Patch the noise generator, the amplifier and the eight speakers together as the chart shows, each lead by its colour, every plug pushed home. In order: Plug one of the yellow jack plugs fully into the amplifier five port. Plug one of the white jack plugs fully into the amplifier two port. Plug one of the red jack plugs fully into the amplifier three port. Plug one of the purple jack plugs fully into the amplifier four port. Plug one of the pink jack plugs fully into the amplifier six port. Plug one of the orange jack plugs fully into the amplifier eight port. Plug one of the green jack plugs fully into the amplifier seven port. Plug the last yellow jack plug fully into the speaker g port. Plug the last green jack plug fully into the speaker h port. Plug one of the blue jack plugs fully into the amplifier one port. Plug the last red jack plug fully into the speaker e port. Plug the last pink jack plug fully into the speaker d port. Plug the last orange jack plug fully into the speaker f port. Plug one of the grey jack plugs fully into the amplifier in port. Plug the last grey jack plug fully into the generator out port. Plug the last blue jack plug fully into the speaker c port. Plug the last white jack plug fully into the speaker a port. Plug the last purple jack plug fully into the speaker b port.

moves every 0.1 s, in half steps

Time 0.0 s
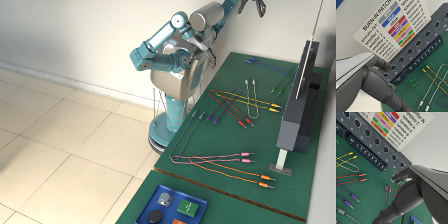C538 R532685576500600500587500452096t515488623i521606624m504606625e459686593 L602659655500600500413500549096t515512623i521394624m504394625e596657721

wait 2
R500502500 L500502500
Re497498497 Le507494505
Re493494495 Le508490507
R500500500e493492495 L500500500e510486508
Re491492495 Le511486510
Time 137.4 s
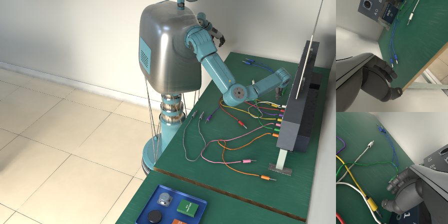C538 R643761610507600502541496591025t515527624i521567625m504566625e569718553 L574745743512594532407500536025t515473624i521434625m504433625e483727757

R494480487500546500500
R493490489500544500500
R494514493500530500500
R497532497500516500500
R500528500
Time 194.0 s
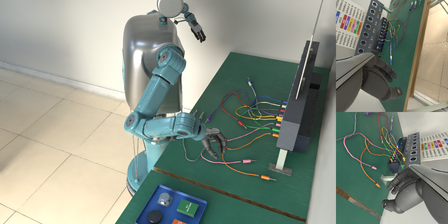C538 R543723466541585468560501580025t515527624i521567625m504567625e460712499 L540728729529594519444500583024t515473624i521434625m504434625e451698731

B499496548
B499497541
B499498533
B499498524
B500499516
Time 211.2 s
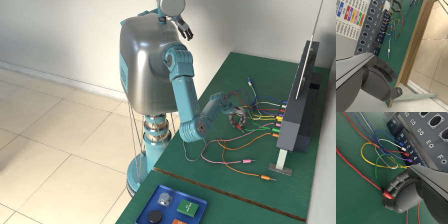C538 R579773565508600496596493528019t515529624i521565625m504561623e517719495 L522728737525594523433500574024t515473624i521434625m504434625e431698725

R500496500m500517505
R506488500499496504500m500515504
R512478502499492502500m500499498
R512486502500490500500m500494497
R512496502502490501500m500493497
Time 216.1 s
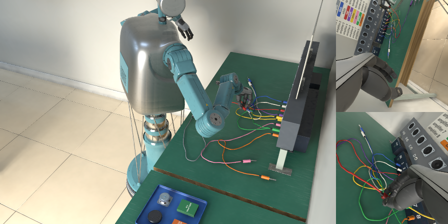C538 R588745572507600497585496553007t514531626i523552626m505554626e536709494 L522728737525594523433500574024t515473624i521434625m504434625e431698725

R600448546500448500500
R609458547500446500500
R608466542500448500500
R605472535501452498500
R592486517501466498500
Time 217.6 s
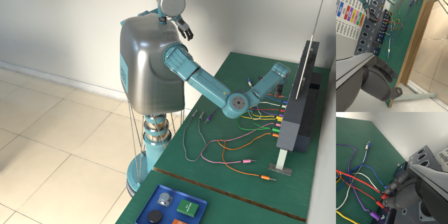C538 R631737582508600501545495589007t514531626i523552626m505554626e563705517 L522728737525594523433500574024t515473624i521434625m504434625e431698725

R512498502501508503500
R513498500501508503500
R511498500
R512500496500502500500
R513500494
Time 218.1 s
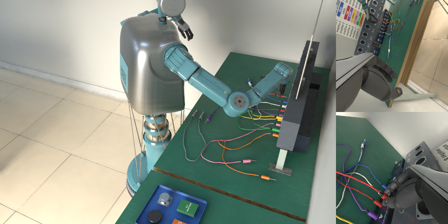C538 R634737581506600501549496587007t514531626i523552626m505554626e564705519 L522728737525594523433500574024t515473624i521434625m504434625e431698725

R511500493
R508500496
hold
hold
hold
R506500496
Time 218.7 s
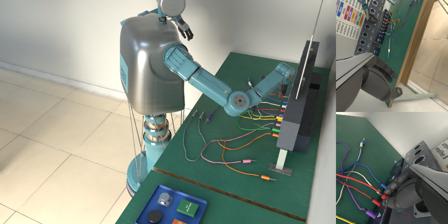C538 R635737581507600501549496587007t514531626i523552626m505554626e565705519 L522728737525594523433500574024t515473624i521434625m504434625e431698725

R513500494t504529490i497483493m500490496
R517500496492500504500t504530489i497483492m500490495
R513502499485500507500i497482492
R513502499474500512500
R511504500469500514500
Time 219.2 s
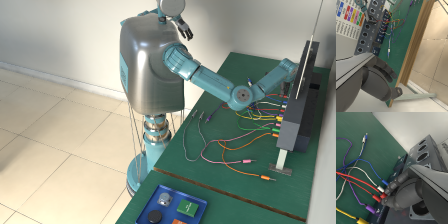C538 R638737580500599489548510587007t517531626i524552626m504553626e569702525 L522728737525594523433500574024t515473624i521434625m504434625e431698725

R509504503467500515500t500530489
R507504503469500514500
R504502500480500508500
R503502497
hold
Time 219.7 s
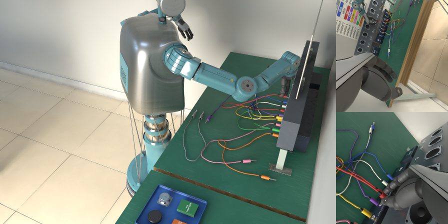C538 R638737580493596472547528584007t518530626i525552626m504553626e574696534 L522728737525594523433500574024t515473624i521434625m504434625e431698725

Rt498530489i494484493m500492496
hold
R505504498490500503500
R507506498478500509500
R507504498485500507500t497530489
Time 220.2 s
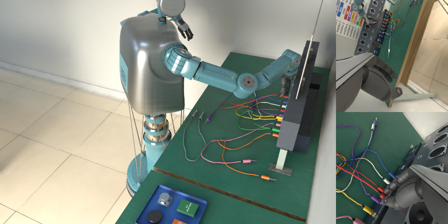C538 R638738580489593464545537581007t518530626i525552626m504552625e576695538 L522728737525594523433500574024t515473624i521434625m504434625e431698725

R505500493511500493500
R502498488524500488500
R503498491516500491500
hold
R506502496
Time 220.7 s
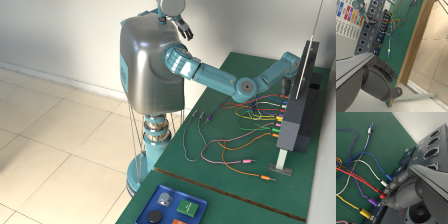C538 R639737580494596474547526584006t517531626i525551626m504552625e574697533 L522728737525594523433500574024t515473624i521434625m504434625e431698725

Rt497530488i494483492
Rt497523492i494486494m501494497
Rt499508498i499496498m500498499
R501502498t502499500i504500500m500500499
Rt502498500i504501500m500501500
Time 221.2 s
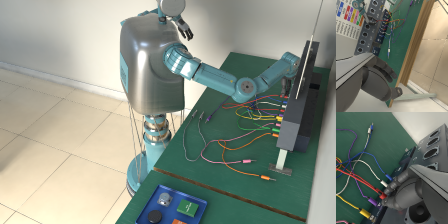C538 R639737580495596474547525584009t516529626i524552626m504553625e574697533 L522728737525594523433500574024t515473624i521434625m504434625e431698725

R499504497501500498500t501498500i502502500m500502500
R494504500501498492500t500498500i501503500m500503500
R486504503500496483500t500496500i501508500m500507500
R479504505499492474500t499495499i500514500m500511500
R475502505499490468500t499499499i497509500m500508500
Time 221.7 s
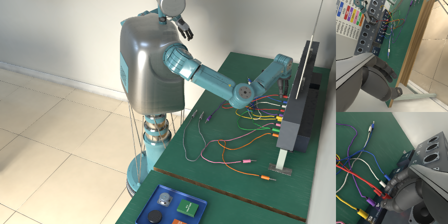C538 R636738580510596474547519586023t516525625i526563626m504562625e570700527 L522728737525594523433500574024t515473624i521434625m504434625e431698725

R472502507500490466500t499503499i497504500m500503500
R472502507500492466500t499505499i497499499
R472504507501492464500
R474506507500494466500t500503500i498499500
R476504506500496470500i499500500
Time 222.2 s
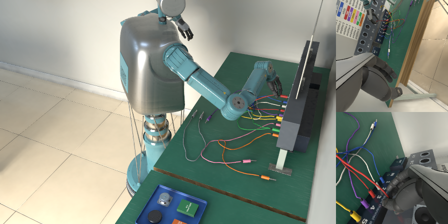C538 R630738582541588475545504589019t515529625i521564625m504563625e561706515 L522728736525594523433500574024t515473624i521434625m504434625e431698725

R481502506500496477500t500501500
R490502503499498485500
hold
R500500500500500500500
R500500500
hold
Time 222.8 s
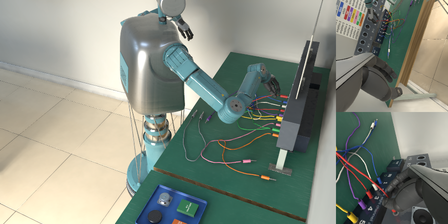C538 R629738583549584476544500590018t515530624i521563625m504563625e558708512 L522728737525594523433500574024t515473624i521434625m504434625e431698725

Rt500505500i500496500m500495500
hold
Rt500505500i500496500m500495500
Rt500505500i500495500m500495500
Rt500505500m500495500
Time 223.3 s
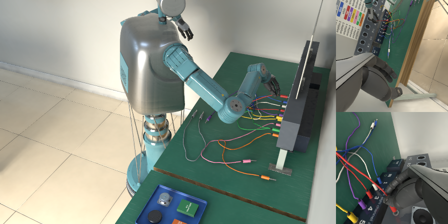C538 R629738583549584476544500590008t515536625i521559625m504557626e558708512 L522728737525594523433500574024t515473624i521434625m504434625e431698725

Rt500505500i500495500m500494500
Rt500505500i500495500m500494500
Rt500505500i500495500m500494500
Rt500507499i500494499m500499499
Rt500505499i500493499
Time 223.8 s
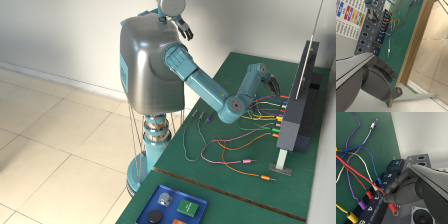C538 R629738583549584476544500590000t516539626i522554626m504552626e558708512 L522728737525594523433500574024t515473624i521434625m504434625e431698725

Ri499496499m500497499
Rt500510496i499493497m501495498
R507502498t500511496
R518502492
R526500486m500496499
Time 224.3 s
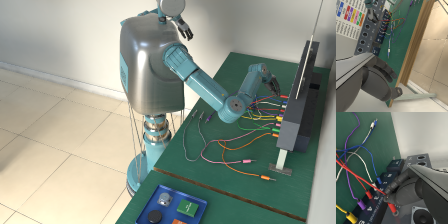C538 R630738583549584476543500590000t516539625i522554626m505550625e558707513 L522728737525594523433500574024t515473624i521434625m504434625e431698725

R532500482i499493498
R536502477
R541502475
R543500471
hold
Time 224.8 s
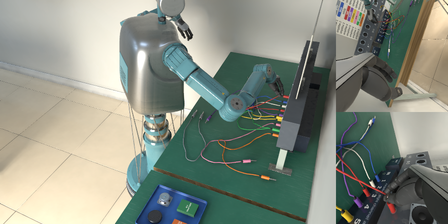C538 R634738581548585477543500590000t517540625i522555627m504547624e560706513 L522728737526594523433500574024t515473624i521434625m504434625e431698725

hold
R525502479
hold
R522502481
R512502490498500499500t499504498i499497498m500504501
R503500499500500500500t499495499i499505499m499512501
R500500500t498488500i499511499m500514501
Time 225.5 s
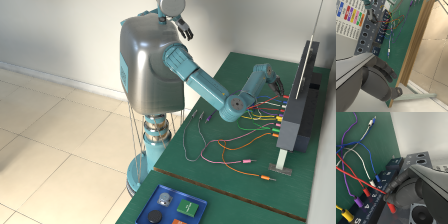C538 R634738581548585477543500590000t517540624i522556626m504551625e560706513 L522728736525594523433500574024t515473624i521434625m504434625e431698725

Rt497486500i499511499m500516501
Rt496487500
Rt499494500i500503500
Rt500499500
R499498502
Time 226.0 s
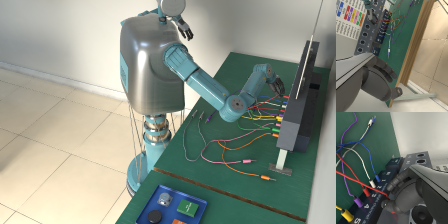C538 R634738581548585477543500590026t515526624i521566625m504567626e560706513 L522728736525594523433500574024t515473624i521434625m504434625e431698725

R494486504t500502500
R489470507
R481458510
R472456513
R459454519
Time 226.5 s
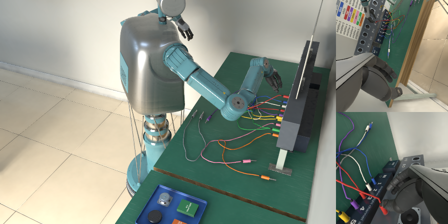C538 R630731584548585477543500590024t515527624i521566625m504567626e561705513 L522728737525594523433500574024t515473624i521434625m504434625e431698725

R451454522
R456462522
R467474515
R484486509
R494494504
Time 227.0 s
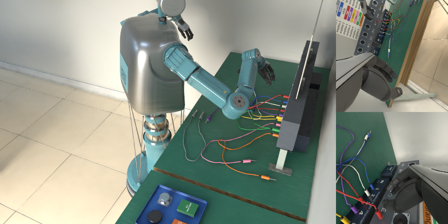C538 R620722588548585477543500590024t515527624i521566625m504567626e562703514 L522728737525594523433500574024t515473624i521434625m504434625e431698725

R499500502
hold
hold
hold
R500500500e493522514
Re488544527
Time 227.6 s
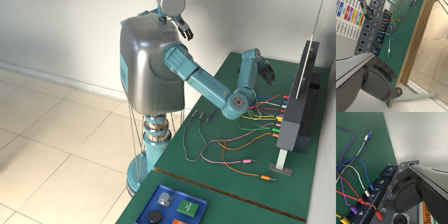C538 R620722588548585477543500590024t515527624i521566625m504567626e562705515 L522728736525594523433500574024t515473624i521434625m504434625e431698725

Re485552535
Re484548537
Re487534529
hold
hold
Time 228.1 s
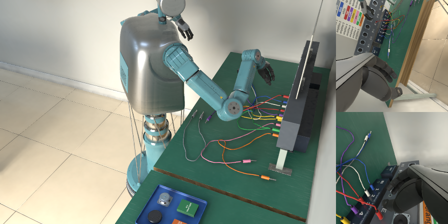C538 R620722588548585477543500590024t515527624i521566625m504567626e559715522 L522728737525594523433500574024t515473624i521434625m504434625e431698725

hold
R491490484500498500500
R480476463
R464462436500496500500
R454454417500494500500
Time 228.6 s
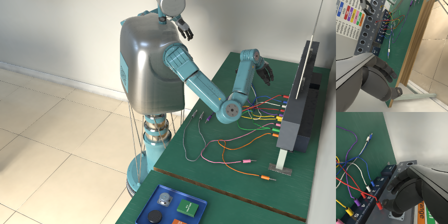C538 R615716579549585478541500591024t515527624i521566625m504567626e556712515 L522728737525594523433500574024t515473624i521434625m504434625e431698725

R447452401499492502500e449458402
R446458392500490504500e431452398
R447468391502490507500e417458407
R449478396501488509500e415488436
R451492392502488511500e417524471
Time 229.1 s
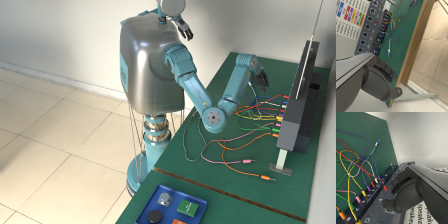C538 R601708552547587484532500595024t515527624i521566625m504567626e538704492 L522728736526594523433500574024t515473624i521434625m504434625e431698725

R450506383501486515500e422546492
R450520377501486520500
R452530377502484522500
R454544383502484522500e443512494
R458560390502484524500e437490481
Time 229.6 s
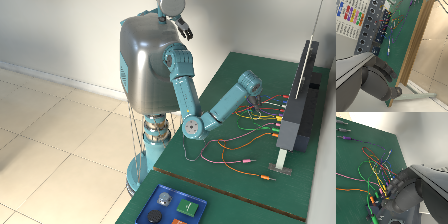C538 R590714524535593492519502598024t515527624i521566625m504567626e520713491 L522728737525594523433500574024t515473624i521434625m504434625e431698725

R465582406504482525500e441478476
R472600421505482525500e454478481
R479614441506484524500e476492491
R486622458507484522500
R490624471506486519500
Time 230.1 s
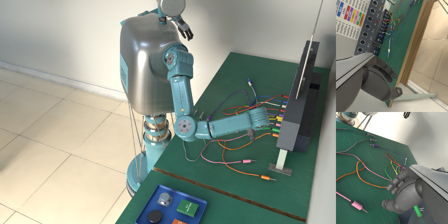C538 R582743505513599503502497600024t515527624i521566625m504567626e510710488 L522728737525594523433500574024t515473624i521434625m504434625e431698725

R493616478504488517500
R494596487502492511500
R498572493500496506500
R499542497
R500516500
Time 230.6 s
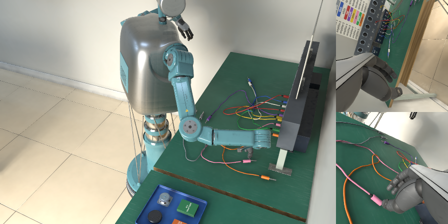C538 R580763503506600505497495600024t515527624i521566625m504567626e514713490 L522728737525594523433500574024t515473624i521434625m504434625e431698725

hold
hold
R497516501500498500500
R496532500
R494540500500498500500
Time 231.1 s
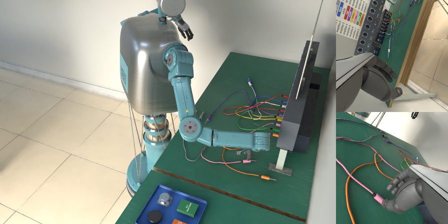C538 R580767503506600505496496600024t515527624i521566625m504567626e514714491 L522728737525594523433500574024t515473624i521434625m504434625e431698725

R496540500
R497532501
R497524501500498500500
R500518500
R500516500
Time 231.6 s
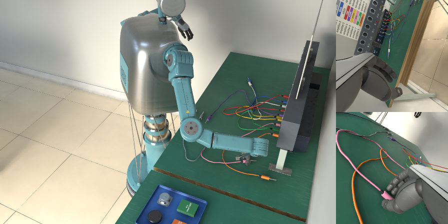C538 R579774503506600505494495600024t515527624i521566625m504567626e515716493 L522728737525594523433500574024t515473624i521434625m504434625e431698725

R500510500
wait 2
Rt500502500i500497500m500497500
Rt500504500i500495500m500494500
R500504500i500495500
Rt500505500i500494500m500494500
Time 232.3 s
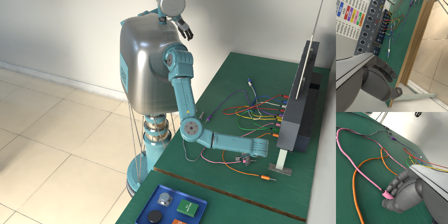C538 R579775503506600504494496600019t515529625i521562626m504562626e515716493 L522728737525594523433500574024t515473624i521434625m504434625e431698725

Rt500505500i500494500m500494500
Rt500506500i500494500m500494500
Rt500506500i500494500m500494500
Rt500502499i500497499m500498499
Rt501509497i500495498m500497498
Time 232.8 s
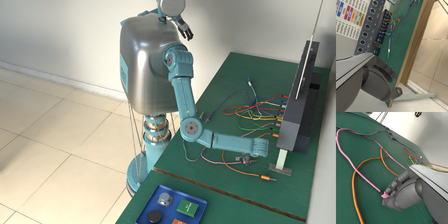C538 R579775503506600504494496600010t515531625i521556626m504556626e515716493 L522728737525594523433500574024t515473624i521434625m504434625e431698725

Rt501516495i499492496m500495497
R500502500t502522493i499489495m500494497
R499484502t502521493
R499462502i499489496m500493497
R500438500
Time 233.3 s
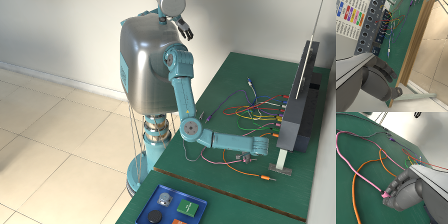C538 R579771503506600505494496600008t515533624i521555625m504556625e514715492 L522728737525594523433500574024t515473624i521434625m504434625e431698725

R499422502
R500400513500504500500
R501380526500506500500
R506376543500508500500
R514384559502510501500
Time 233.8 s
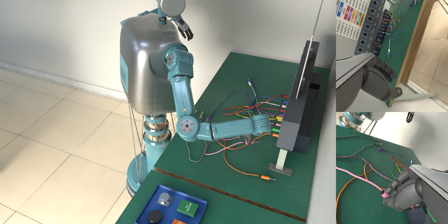C538 R579744508506600504498496600008t515533624i521556626m503556626e512710488 L522728737525594523433500574024t515473624i521434625m504434625e431698725

R531412582502514501500
R547446603502516501500
R557476617502516501500e556478499
R564492622501516498500
R565502622501516498500
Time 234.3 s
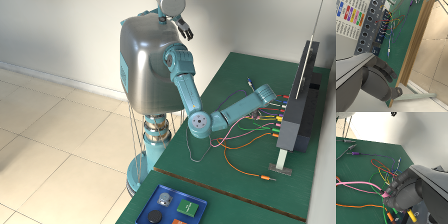C538 R591731535506600503512497599008t515533624i521556626m503556626e525704487 L522728737525594523433500574024t515473624i521434625m504434625e431698725

R565504622503516499500e582488526
R566504621503516499500t501518494i499487495e585512547
R568502621503516497500e588532569
R569502624501518496500e585540587
R567502625501518498500
